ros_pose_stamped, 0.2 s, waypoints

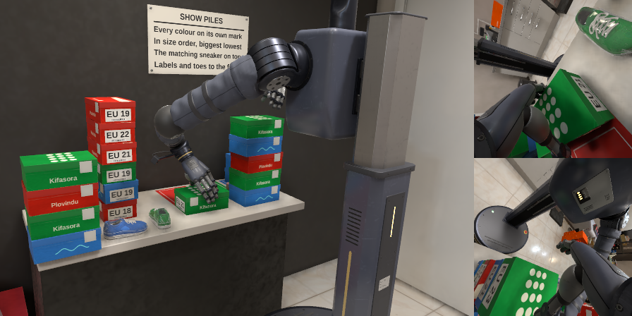R 394 -55 378, 19 32 -93, -94 33 -8, 96, tips 15 -26 115, 21 119 116, 4 119 118, -12 120 114, -28 115 94. L 478 176 51, 6 -41 -91, 100 -4 9, 96, tips 14 19 119, 21 -114 120, 4 -112 122, -13 -112 119, -27 -100 105. Base. Camera -664 855 508, 78 -57 -23, -58 -81 4
right_pose: {position: {x: 0.3940, y: -0.0552, z: 0.3783}, orientation: {x: -0.574, y: 0.796, z: 0.074, w: 0.175}}
right_gripper: {position: 0.0960}
right_thumb: {thumb_x: 0.0151, thumb_y: -0.0255, thumb_z: 0.1150}
right_index: {index_x: 0.0209, index_y: 0.1192, index_z: 0.1160}
right_middle: {middle_x: 0.0040, middle_y: 0.1188, middle_z: 0.1178}
right_ring: {ring_x: -0.0123, ring_y: 0.1198, ring_z: 0.1137}
right_little: {little_x: -0.0280, little_y: 0.1154, little_z: 0.0939}
left_pose: {position: {x: 0.4777, y: 0.1760, z: 0.0507}, orientation: {x: 0.711, y: 0.670, z: -0.119, w: 0.175}}
left_gripper: {position: 0.0960}
left_thumb: {thumb_x: 0.0143, thumb_y: 0.0192, thumb_z: 0.1188}
left_index: {index_x: 0.0207, index_y: -0.1142, index_z: 0.1195}
left_middle: {middle_x: 0.0045, middle_y: -0.1122, middle_z: 0.1221}
left_ring: {ring_x: -0.0125, ring_y: -0.1120, ring_z: 0.1188}
left_little: {little_x: -0.0275, little_y: -0.1002, little_z: 0.1045}
base: {forward: 0.0000, left: 0.0000, turn_left: 0.000}

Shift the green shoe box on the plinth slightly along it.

right_pose: {position: {x: 0.3947, y: -0.0557, z: 0.3782}, orientation: {x: -0.574, y: 0.796, z: 0.074, w: 0.175}}
right_thumb: {thumb_x: 0.0145, thumb_y: -0.0254, thumb_z: 0.1152}
right_index: {index_x: 0.0208, index_y: 0.1190, index_z: 0.1155}
right_middle: {middle_x: 0.0041, middle_y: 0.1188, middle_z: 0.1176}
right_ring: {ring_x: -0.0121, ring_y: 0.1200, ring_z: 0.1141}
right_little: {little_x: -0.0283, little_y: 0.1166, little_z: 0.0933}
left_pose: {position: {x: 0.4781, y: 0.1761, z: 0.0476}, orientation: {x: 0.709, y: 0.672, z: -0.119, w: 0.176}}
left_thumb: {thumb_x: 0.0148, thumb_y: 0.0205, thumb_z: 0.1178}
left_index: {index_x: 0.0209, index_y: -0.1155, index_z: 0.1189}
left_middle: {middle_x: 0.0045, middle_y: -0.1072, middle_z: 0.1246}
left_ring: {ring_x: -0.0126, ring_y: -0.1064, ring_z: 0.1214}
left_little: {little_x: -0.0278, little_y: -0.0962, little_z: 0.1062}
